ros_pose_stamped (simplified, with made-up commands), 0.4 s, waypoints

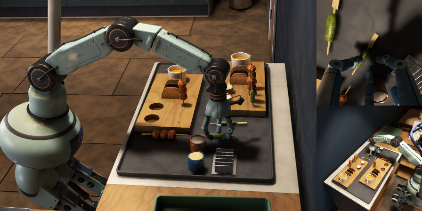R 613 -108 836, 0 0 -100, 0 -100 0, 38, tips 0 -27 146, 23 13 147, -23 14 147. Base. Camera 717 -1623 1837, -18 85 -50, 98 16 -7
pose: {position: {x: 0.6133, y: -0.1078, z: 0.8359}, orientation: {x: -1.000, y: 0.000, z: 0.001, w: 0.001}}
gripper: {position: 0.0379}
thumb: {thumb_x: 0.0000, thumb_y: -0.0270, thumb_z: 0.1462}
index: {index_x: 0.0231, index_y: 0.0133, index_z: 0.1465}
middle: {middle_x: -0.0235, middle_y: 0.0136, middle_z: 0.1468}
base: {forward: 0.0000, left: 0.0000, turn_left: 0.000}

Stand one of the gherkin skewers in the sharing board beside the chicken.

pose: {position: {x: 0.6180, y: -0.0960, z: 0.8446}, orientation: {x: -1.000, y: 0.000, z: 0.001, w: 0.001}}
gripper: {position: 0.0384}
thumb: {thumb_x: 0.0000, thumb_y: -0.0274, thumb_z: 0.1472}
index: {index_x: 0.0235, index_y: 0.0136, index_z: 0.1471}
middle: {middle_x: -0.0234, middle_y: 0.0139, middle_z: 0.1467}
base: {forward: -0.0002, left: -0.0001, turn_left: 0.000}
